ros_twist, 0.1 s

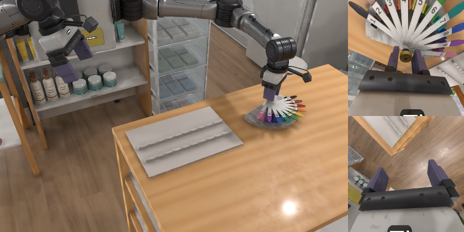R 526 -26 336, 13 31 -94, 88 -47 -3, 94. L 507 603 78, 0 0 -100, 56 -83 0, 32. Base. Camera 1290 -50 768, -72 27 -64, 35 94 0

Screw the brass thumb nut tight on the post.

right_twist: {linear: {x: 0.000, y: 0.000, z: 0.000}, angular: {x: 0.00, y: 0.00, z: 0.00}}
right_gripper: {position: 0.094}
left_twist: {linear: {x: 0.000, y: 0.000, z: 0.000}, angular: {x: 0.00, y: 0.00, z: 2.08}}
left_gripper: {position: 0.032}
cmd_vel: {linear: {x: 0.000, y: 0.000}, angular: {z: 0.00}}
